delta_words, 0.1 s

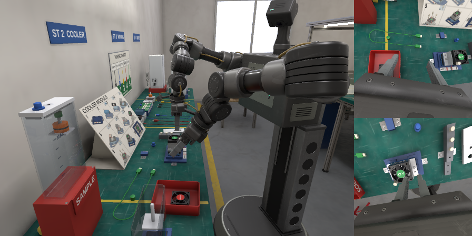R -3 377 900, -1 100 0, 4 0 100, 24. L -3 355 658, -59 79 18, 29 0 96, 76. Base. Camera 506, 0 35 94, 100 1 0

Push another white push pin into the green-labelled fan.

R left 13 down 6 away 55 tipaway 0 L down 1 B500500500
